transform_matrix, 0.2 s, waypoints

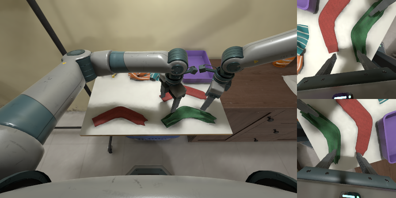R 488 -293 885, 0 0 -100, 89 -45 0, 85. L 478 -99 885, 0 0 -100, -88 -47 0, 85. Base. Head 0 56. Camera 127 -2 1443, 56 0 -83, 0 -100 0
right matrix: 0.454 0.891 -0.002 0.488 0.891 -0.454 0.005 -0.293 0.003 -0.004 -1.000 0.885; gripper: 0.085
left matrix: 0.469 -0.883 -0.004 0.478 -0.883 -0.469 -0.001 -0.099 -0.001 0.004 -1.000 0.885; gripper: 0.085
base: 0.000 0.000 0.000
head: 0.000 0.977

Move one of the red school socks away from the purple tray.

right matrix: 0.459 0.889 0.004 0.491 0.889 -0.459 -0.001 -0.295 0.001 0.004 -1.000 0.885
left matrix: 0.469 -0.883 -0.001 0.493 -0.883 -0.469 -0.002 -0.099 0.001 0.002 -1.000 0.884
head: 0.001 0.977
